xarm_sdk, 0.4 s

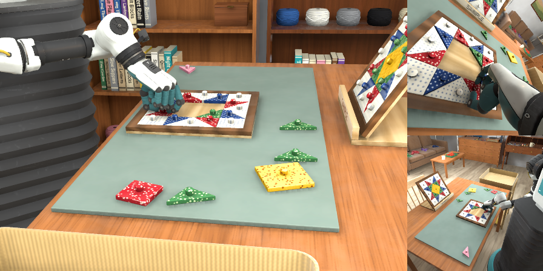R 242 -343 20, 0 0 -100, 60 -80 0, 11, tips 18 28 106, 18 64 107, 6 44 66, -10 41 58, -22 41 53. Base. Camera -206 -1314 414, 46 80 -39, 86 -51 -3
arm.set_servo_cartesian([241.8, -343.1, 19.7, -179.9, -0.1, 36.7])
arm.set_gripper_position(94)
arm.move_thumb(17.8, 28.1, 106.2)
arm.move_index(18.3, 63.6, 107.5)
arm.move_middle(6.5, 43.8, 65.6)
arm.move_ring(-10.2, 41.4, 58.5)
arm.move_little(-21.9, 41.0, 53.1)
base.move(0.0, 0.0, 0.0)

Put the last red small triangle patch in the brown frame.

arm.set_servo_cartesian([241.2, -343.0, 25.7, -179.9, -0.1, 36.7])
arm.set_gripper_position(100)
arm.move_thumb(17.8, 27.6, 106.3)
arm.move_index(17.4, 66.2, 107.5)
arm.move_middle(6.5, 43.4, 73.1)
arm.move_ring(-10.1, 40.3, 65.0)
arm.move_little(-20.8, 39.0, 57.5)
base.move(0.0, -0.2, 0.0)
